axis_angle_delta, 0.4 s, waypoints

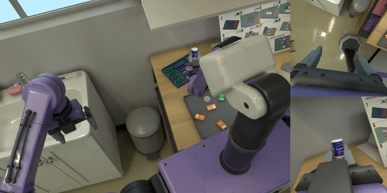R 661 -256 928, 89 -45 -3, -45 -89 0, 31. L 340 341 1205, 0 0 -100, 0 -100 0, 94. Base. Camera -71 197 1827, 56 -12 -82, -39 -91 -14

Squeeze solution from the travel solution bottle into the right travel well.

right position: 0.0 0.0 0.0; gripper: 0.1
left position: 0.0 0.0 0.0
base: 0.0 0.0 0.0
